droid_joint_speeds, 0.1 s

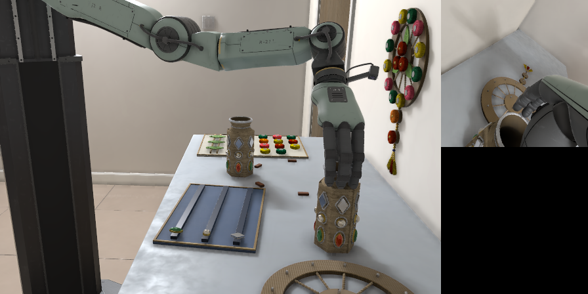R joints -40 61 35 -36 -85 74, 743 409 164, 1 0 -100, 82 -57 0, 99, tips 19 -3 149, 27 115 150, 5 116 150, -16 116 146. Torso joints 644. Camera 1261 -188 431, -82 50 -29, 52 85 1

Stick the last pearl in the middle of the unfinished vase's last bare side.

[0.00, 0.06, 0.16, 0.00, -0.17, -0.12, 0.14, 0.000, 0.000, 0.000, 0.000, 0.000, 0.000, 0.000, 0.000, 0.000, 0.000, 0.000, 0.000, 0.000]
